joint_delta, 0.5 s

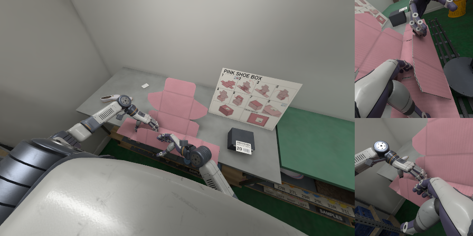R joints 0 8 -49 109 38 -48 44, 291 188 954, -44 78 -45, 90 41 -16, 80, tips 15 -1 124, 21 94 126, 5 95 125, -12 94 122, -28 96 107. L joints 6 51 -17 85 94 -80 -68, 381 333 863, -29 -12 -95, -30 95 -3, 96, tips 17 16 120, 21 -111 121, 7 -112 120, -11 -116 116, -28 -112 97. Torso joints 831. Base. Head 21 56. Camera 114 24 1531, 53 20 -82, 35 -94 0

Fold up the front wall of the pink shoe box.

R462683419562611744404501t500501500i500499500m500499500r500502500l500500500 L445511515553459575490500t498502500i500498499m498499501r499501501l500500500 T499 B500500500
